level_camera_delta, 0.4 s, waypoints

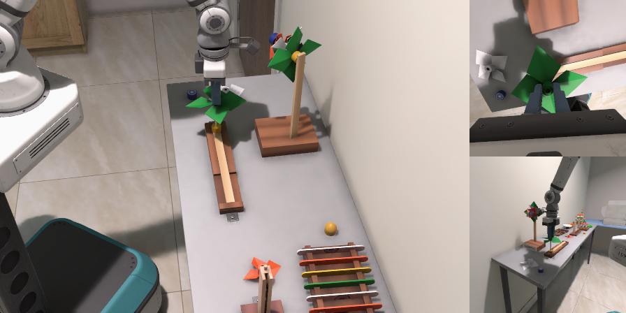R -40 907 1119, 1 100 0, 1 0 -100, 18. Base. Camera 1037, 0 70 71, 100 0 0

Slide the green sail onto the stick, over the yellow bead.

R500514500500500500496 B500500500
